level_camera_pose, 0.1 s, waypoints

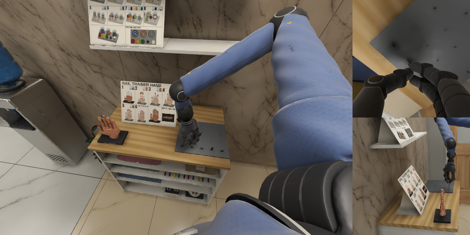R 91 665 492, 21 98 4, 77 -19 61, 0, tips 0 -7 176, 15 7 178, -15 7 177. Head -26 43. Camera 744, 0 69 72, 100 0 0
R523666373521598504577481561000t500500500i500500500m500500500 E500500

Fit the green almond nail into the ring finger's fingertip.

R509661375521598504578481560000t500505498i500495498m500497498 E501500
